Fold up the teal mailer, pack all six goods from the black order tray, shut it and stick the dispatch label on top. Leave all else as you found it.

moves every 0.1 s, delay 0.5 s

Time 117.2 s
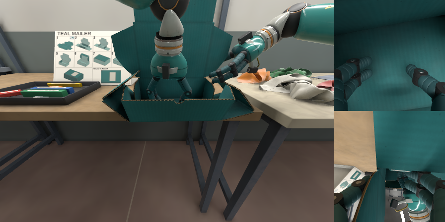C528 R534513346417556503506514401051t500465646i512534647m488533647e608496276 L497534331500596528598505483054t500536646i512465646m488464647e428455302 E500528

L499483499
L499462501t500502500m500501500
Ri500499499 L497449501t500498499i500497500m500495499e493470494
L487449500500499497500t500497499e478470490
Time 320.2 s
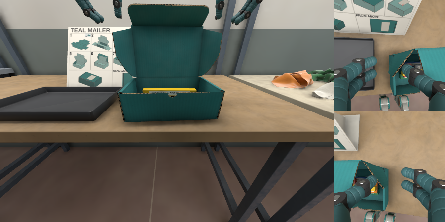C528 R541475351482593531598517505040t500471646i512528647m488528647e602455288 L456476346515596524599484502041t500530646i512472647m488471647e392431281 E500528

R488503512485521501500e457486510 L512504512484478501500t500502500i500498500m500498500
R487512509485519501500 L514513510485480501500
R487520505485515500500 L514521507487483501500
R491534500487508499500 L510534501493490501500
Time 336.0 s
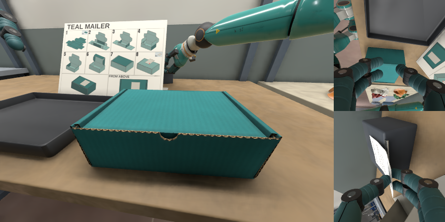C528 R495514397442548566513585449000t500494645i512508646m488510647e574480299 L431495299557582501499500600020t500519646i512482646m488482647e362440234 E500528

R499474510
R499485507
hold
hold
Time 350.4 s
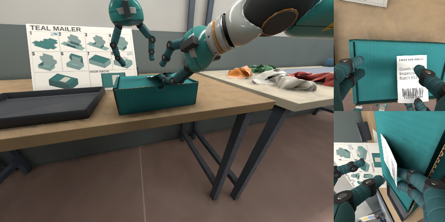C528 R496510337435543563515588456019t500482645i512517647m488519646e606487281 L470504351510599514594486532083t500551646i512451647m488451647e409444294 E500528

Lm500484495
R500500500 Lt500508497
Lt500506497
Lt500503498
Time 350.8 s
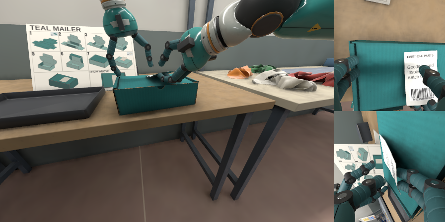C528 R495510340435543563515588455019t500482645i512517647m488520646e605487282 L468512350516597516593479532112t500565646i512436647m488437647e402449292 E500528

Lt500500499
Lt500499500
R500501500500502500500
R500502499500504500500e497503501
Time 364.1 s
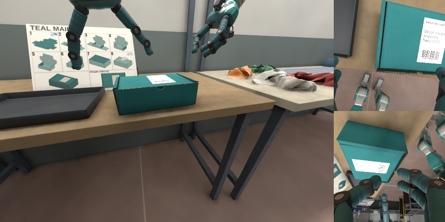C528 R525495350444577470555507417026t500478645i512521647m488521646e582460298 L463501322504597525590486541126t500582642i512416641m488417642e394438284 E500528

R507497497t500477500i500523500m500523500 L491495494t500495500i500511500m500512500
Lt500490500i500504500m500504500
Lt500490500i500504500m500505500
L500500501500500500500t500491499i500504500
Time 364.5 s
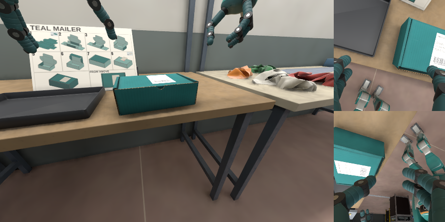C528 R537489342461586466568501426045t500468646i512530647m488530647e589453295 L448491311496593536584484551118t500569646i512434647m488434647e380432268 E500528

Rt500499500m500501500 L500500500t500499500i500501500m500501500
Lt500494501i500508500m500508500
Lt500501500i500501500m500501500
Lt500496500
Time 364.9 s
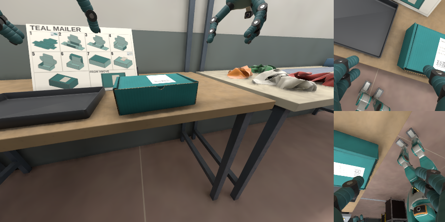C528 R539488342464586465569500428088t500447646i512551647m488552647e590452295 L445490310494593537584484553100t500561646i512443647m488444647e378431266 E500528

Lt500489499i500507500m500506500
Lt500478499i500516500m500515500
Lt500473497i500521499m500521499
Lt500478497i500515499m500515499
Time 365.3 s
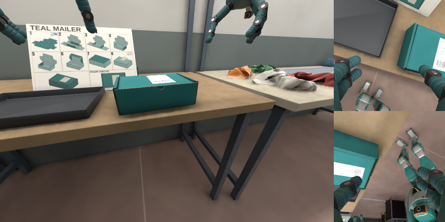C528 R539488342464586465569500428090t500446646i512553647m488553647e590452295 L445490310494593537584484553091t500556646i512448647m488449647e378431266 E500528

Lt500488498
Lt500496500m500503500
hold
hold
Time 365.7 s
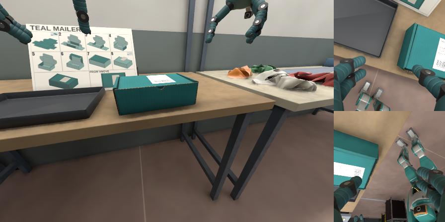C528 R539488342463586465569500428090t500446646i512553647m488553647e590452295 L446490310494593537584484553068t500542646i512458647m488457647e378431266 E500528

hold
hold
hold
hold
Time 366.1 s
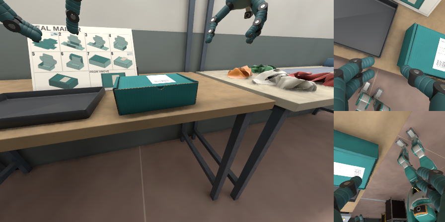C528 R539488342463586465569500428090t500446646i512553647m488553647e590452295 L446490310494593537584484553040t500526644i512469646m488469646e378431266 E500528

hold
hold
hold
hold
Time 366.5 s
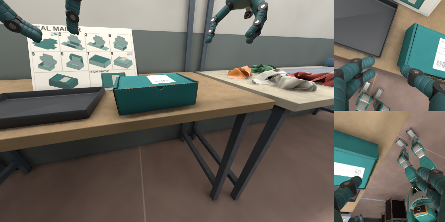C528 R539488342463586465569500428090t500446646i512553647m488553647e590452295 L446490310494593537584484553040t500526644i512469646m488469646e378431266 E500528

hold
hold
hold
hold
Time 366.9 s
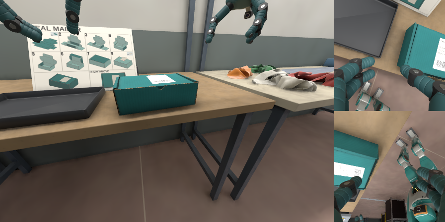C528 R539488342463586465569500428090t500446646i512553647m488553647e590452295 L446490310494593537584484553040t500526644i512469646m488469646e378431266 E500528

done
